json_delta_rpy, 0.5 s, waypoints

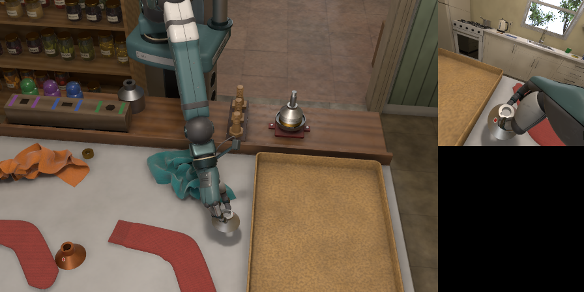R 619 403 108, -3 42 -91, 100 7 0, 17, tips 15 23 124, 16 65 125, 7 45 63. Base. Camera 1409 628 1163, -68 -21 -70, -30 95 0

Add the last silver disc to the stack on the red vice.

{"arm": {"position": {"x": -182.6, "y": 87.6, "z": 39.3}, "rotation": {"roll": 0.2, "pitch": 0.1, "yaw": 16.1}, "grip": 0.03, "thumb": {"thumb_x": 0.8, "thumb_y": 8.8, "thumb_z": -1.5}, "index": {"index_x": 1.0, "index_y": -7.1, "index_z": -1.9}, "middle": {"middle_x": 0.0, "middle_y": 0.0, "middle_z": -0.1}}}
